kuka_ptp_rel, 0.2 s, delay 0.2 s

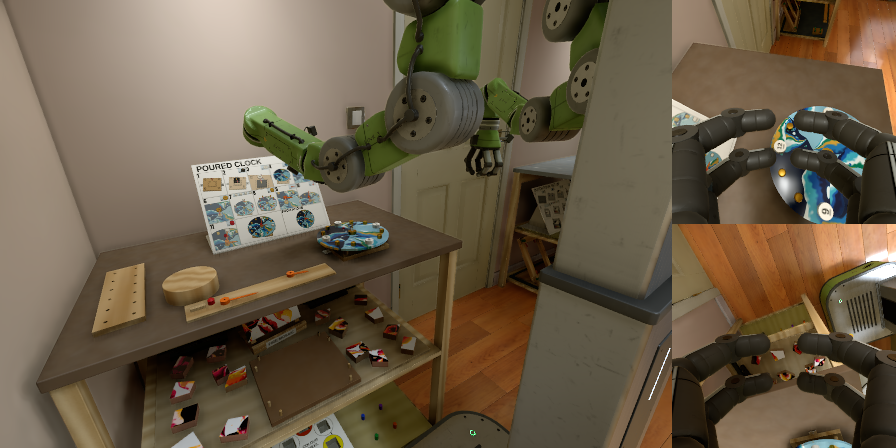R joints 34 -37 93 53 129 142 -66, 386 -384 991, 2 6 -100, -93 38 0, 20, tips 18 -18 131, 18 18 130, -18 18 131, -18 -18 131. L joints 13 -2 53 57 105 -136 62, 542 107 1035, 9 -77 -63, -99 -12 0, 13, tips 18 15 131, 18 -14 130, -18 -14 131, -18 14 131. Torso joints 787. Base. Camera -230 537 1211, 81 -47 -34, -51 -86 -5

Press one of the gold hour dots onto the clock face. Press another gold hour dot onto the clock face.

R: PTP_REL {A1 -5.99, A2 2.17, A3 -1.45, A4 -2.22, A5 2.37, A6 -0.26, A7 -4.03}
R: GRIP(8.8)
R: SET_thumb({thumb_x 0.0, thumb_y 1.5, thumb_z 0.0})
R: SET_index({index_x 0.0, index_y -3.0, index_z 0.0})
R: SET_middle({middle_x 0.0, middle_y -3.0, middle_z 0.0})
R: SET_ring({ring_x 0.0, ring_y 3.0, ring_z 0.0})
L: PTP_REL {A1 -1.54, A2 -0.24, A3 -0.81, A4 1.21, A5 -5.04, A6 1.25, A7 -0.33}
L: GRIP(0.8)
L: SET_thumb({thumb_x 0.0, thumb_y -2.9, thumb_z 0.0})
L: SET_index({index_x 0.0, index_y 3.0, index_z 0.1})
L: SET_middle({middle_x 0.0, middle_y 3.3, middle_z -0.9})
L: SET_ring({ring_x 0.0, ring_y -3.6, ring_z -0.9})
